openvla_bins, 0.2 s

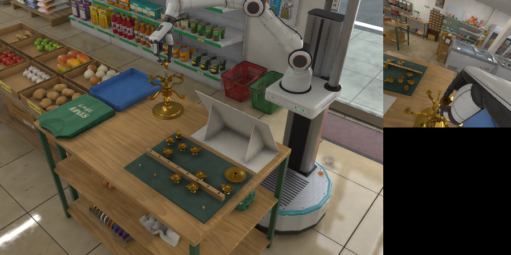R -141 -354 1953, 15 91 40, -80 35 -50, 12, tips 21 43 176, 22 89 178, 10 64 89, -14 61 80, -31 59 72. Base. Camera 2041, -1 -79 -61

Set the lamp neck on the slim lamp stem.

128 131 131 128 128 128 0 128 128 128 128 128 128 128 128 128 128 128 128 128 128 128 128 128 128
